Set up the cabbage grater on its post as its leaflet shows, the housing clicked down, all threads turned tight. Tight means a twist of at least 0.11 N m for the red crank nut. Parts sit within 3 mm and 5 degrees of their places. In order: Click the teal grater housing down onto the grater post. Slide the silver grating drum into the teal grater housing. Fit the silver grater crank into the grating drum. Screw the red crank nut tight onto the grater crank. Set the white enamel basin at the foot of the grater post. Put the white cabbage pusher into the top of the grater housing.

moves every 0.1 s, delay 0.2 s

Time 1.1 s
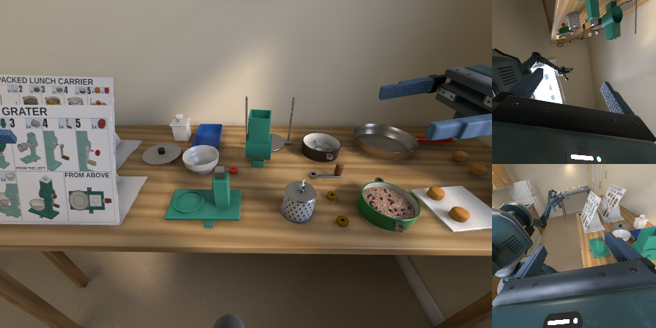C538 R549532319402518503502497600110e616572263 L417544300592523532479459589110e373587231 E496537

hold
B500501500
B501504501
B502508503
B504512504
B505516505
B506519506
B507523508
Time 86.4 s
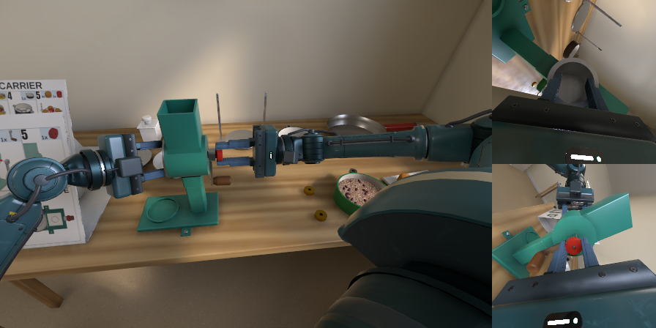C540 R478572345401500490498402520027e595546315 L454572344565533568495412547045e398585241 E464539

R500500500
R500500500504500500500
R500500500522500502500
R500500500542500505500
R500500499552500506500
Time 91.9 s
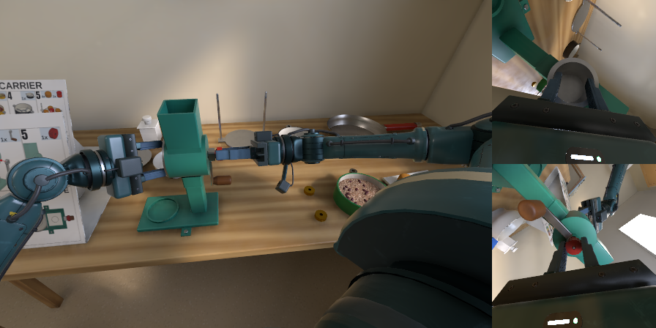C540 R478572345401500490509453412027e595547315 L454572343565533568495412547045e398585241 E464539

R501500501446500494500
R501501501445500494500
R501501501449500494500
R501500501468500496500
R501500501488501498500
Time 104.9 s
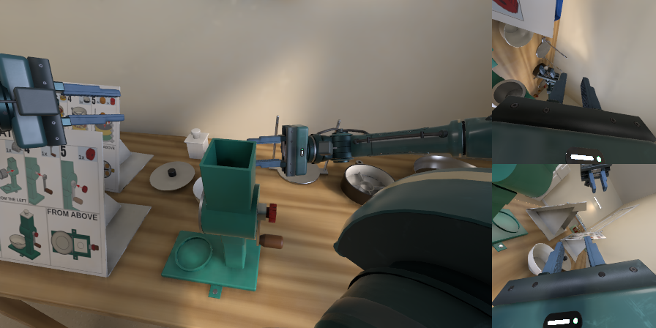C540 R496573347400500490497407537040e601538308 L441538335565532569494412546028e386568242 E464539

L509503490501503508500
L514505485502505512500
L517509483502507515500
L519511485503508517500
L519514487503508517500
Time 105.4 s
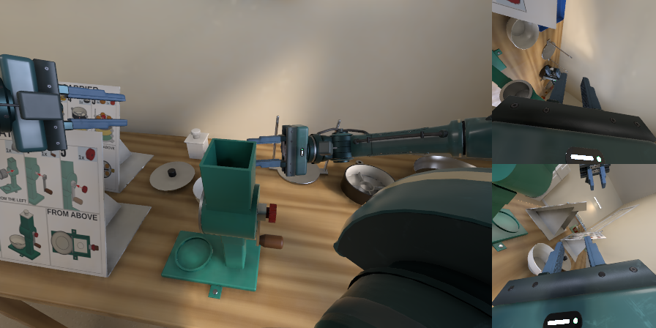C540 R496573347400500490497407537040e601538308 L444540331564537567506411545028e385566241 E464539

L518517490503508517500
L517519493503507517500
L515522496503507517500
L514523499503508516500
L513525501503508516500
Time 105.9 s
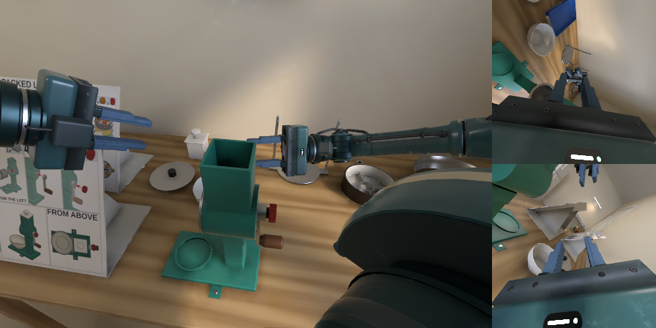C540 R496573347400500490497407537040e601538308 L454548325559553561539415537028e385563243 E464539

L511527503503508517500
L509529505503508517500
L508529508503507517500
L505530510503507517500
L503530512503508517500
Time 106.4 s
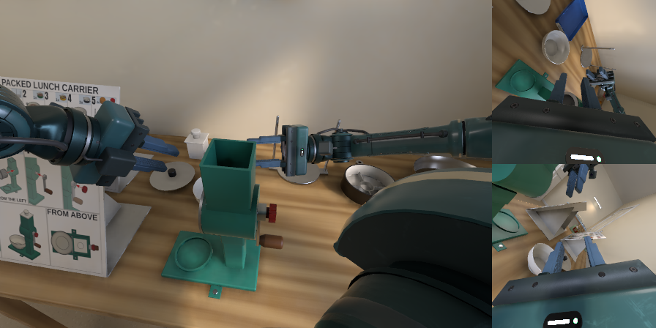C540 R496573347400500490497407537040e601538308 L460562326549567556567430524028e388561247 E464539

L501531514503508517500
L500531516503507516500
L497530518503507516500
L495529520503508517500
L492528521503507517500e512501510
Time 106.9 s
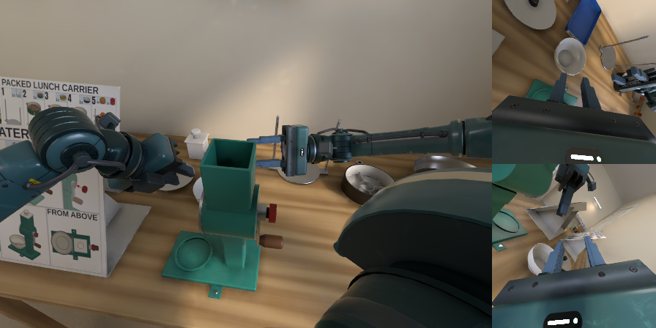C540 R496573347400500490497407537040e601538308 L462578333534576555588453510028e393560252 E464539

L491527522503507516500
L491522519503506513500
L493514514503504510500
L496507507501502505500
hold
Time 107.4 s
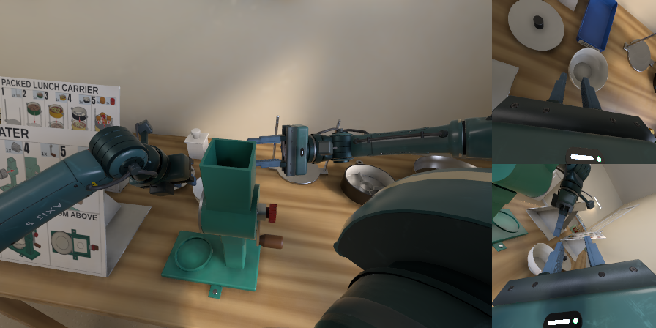C540 R496573347400500490497407537040e601538308 L458592344518581556598481496028e399559258 E464539

hold
hold
hold
L501505503
L502511507
L503518512
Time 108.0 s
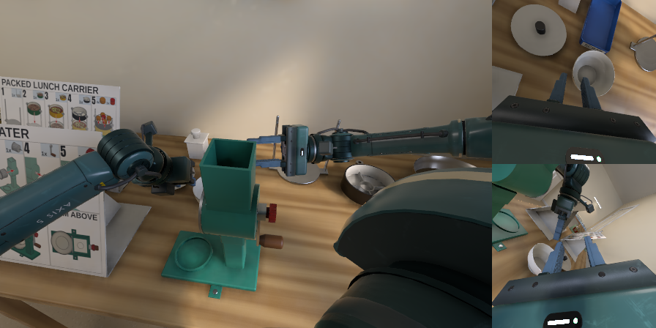C540 R496573347400500490497407537040e601538308 L457594346516581556599485494028e400559259 E464539

L504522516501500500500
L504523516
L504520514
L503515511
L502510507
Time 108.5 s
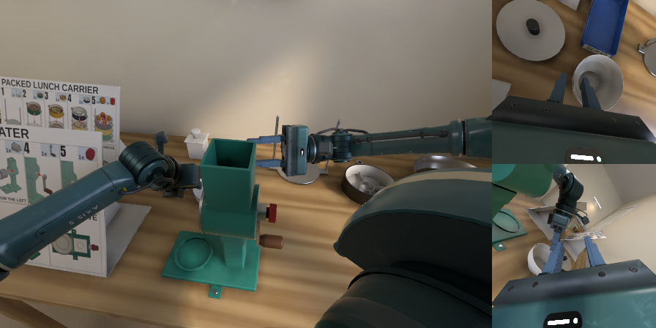C540 R496573347400500490497407537040e601538308 L459604353516581557599485494028e405563261 E464539

L501505503
hold
hold
L500500500500500500472
hold
hold
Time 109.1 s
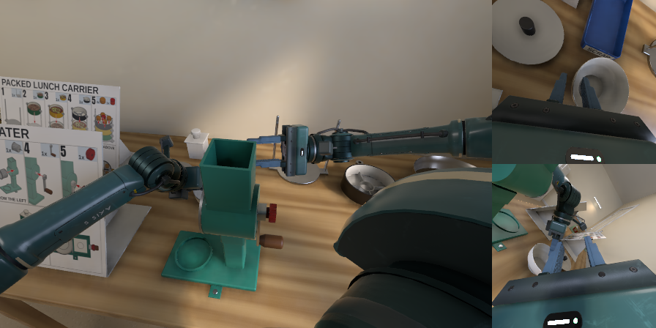C540 R496573347400500490497407537040e601538308 L460608355516581557599485494028e409564262 E464539

hold
hold
hold
hold
hold
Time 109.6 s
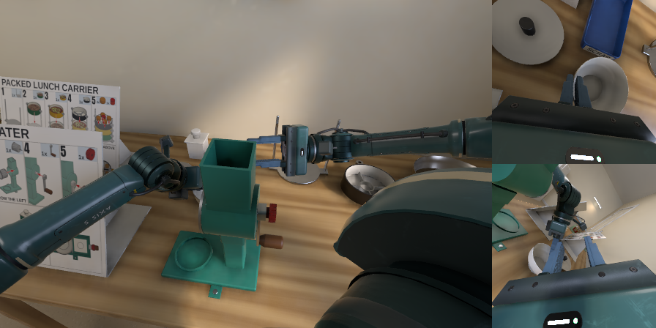C540 R496573347400500490497407537040e601538308 L460608355516581557599485494005e409564262 E464539

R499500501504500499520 L500498500
R498499502508501498500 L500495500
R497498503513502497500 L500490500
R496497504517502497500 L500487500
R496497505519502496500 L500483500
R496498506519501495500 L500480500
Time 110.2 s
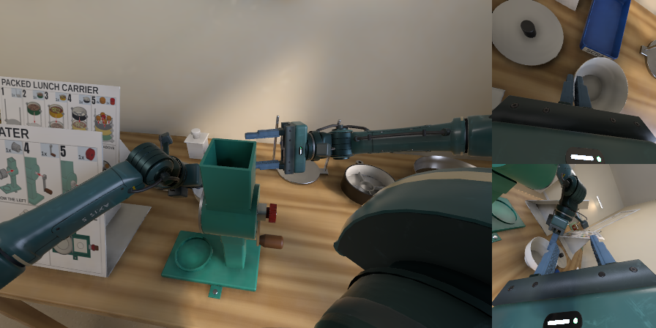C540 R495572348400504492494403524060e601537307 L460605355516581557599485494005e408563263 E464539

R495498506519501495500 L500479500
R494498506519501496500 L500480500
R494498507519500495500 L500483500
R495499507519500495500 L500488500
R494499507518500495500 L500494500
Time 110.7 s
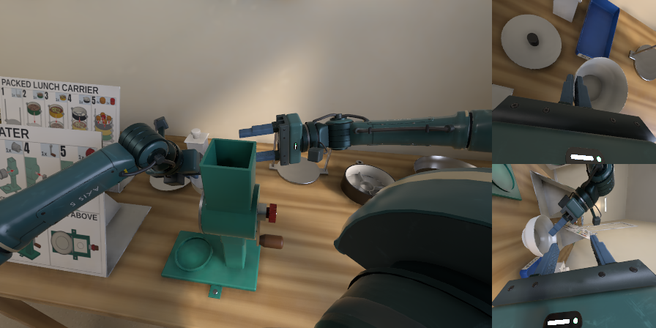C540 R492571351401515498486402489060e601537307 L460595355516581557599485494005e407558263 E464539

R494499507518499494500
R494499508518499494500 L500499500
R494499508518499494500
R493499508519498494500
R493499508519497494500
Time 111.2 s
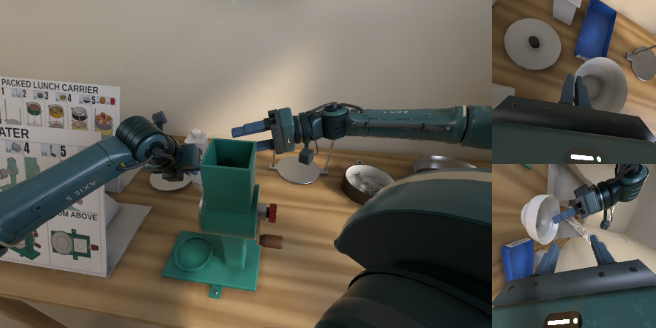C540 R489571355403525503476413457060e601538308 L460593355516581557599485494005e407556264 E464539

R493500509518497494500
R493500509517498493500
R493499509518497493500
R493499508518496493500
R493500509518496493500
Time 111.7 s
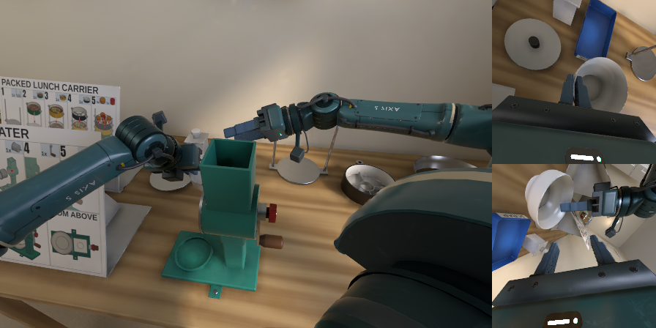C540 R485570360407535509469436430060e598541311 L460593355516581557599485494005e407556264 E464539

R492500509517496492500
R492501509517495492500
R493501510517495492500
R493501510517495492500
R492500510517494492500
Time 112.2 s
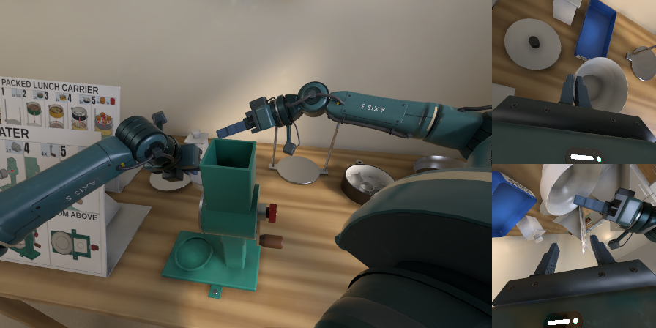C540 R481570365412545514469466411060e594546316 L460593355516581557599485494005e407556264 E464539

R492501510517494491500e488503511
R493501510516494491500e488504510
R493501510516493491500e487506510
R492502510515493491500e486506510 Le501504500
R492501511516493491500
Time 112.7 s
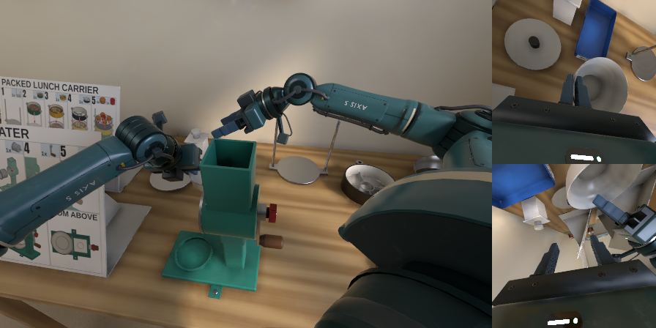C540 R477571370418554519477499403060e588549321 L460593355516581557599485494005e407556264 E464539

R492502510515492491500
R492501510515492491500
R492501510515492490500
R492502510515492490500
R493502510514492490500
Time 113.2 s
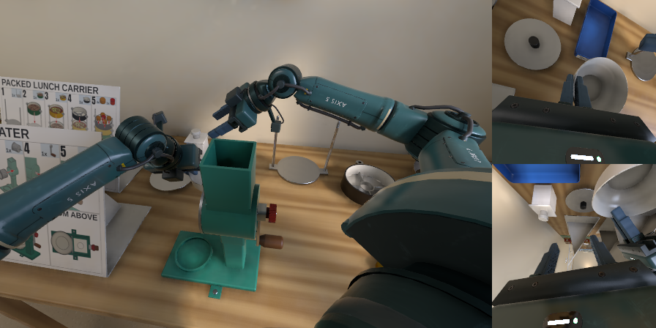C540 R473571376425561524493529405060e581552327 L460593355516581557599485494005e408557264 E464539

R493502510513491490500
R493502510513491490500
R492502510513491489500
R492503510513490489500
R492502510513490489500
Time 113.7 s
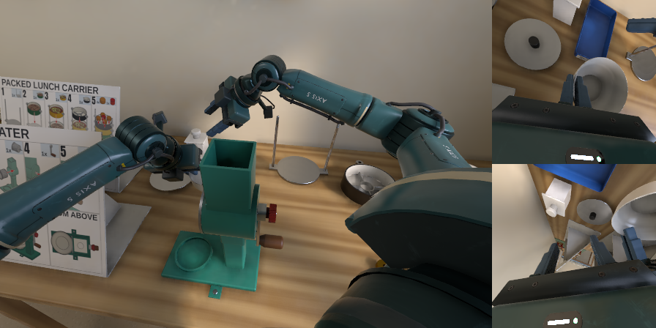C540 R469573381433569528516551415060e572553332 L460593355516581557599485494005e408557264 E464539

R493502509512490489500
R493503509512490489500
R493503509512489489500
R493503509511489489500
R494503510511489489500
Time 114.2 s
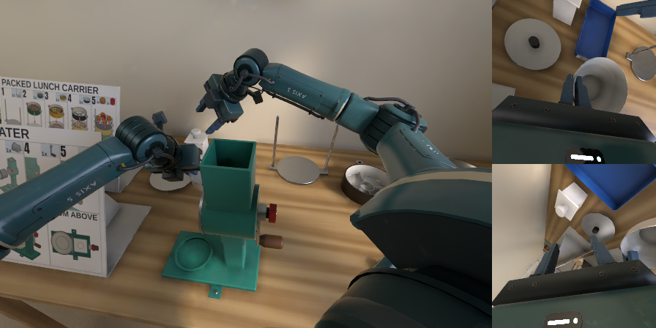C540 R465574386442575533543562434060e563553336 L460593355516581557599485494005e408557264 E464539

R494503509510489488500
R494503509510489488500
R494503508510489488500
R494504508510488488500
R494504508509488488500
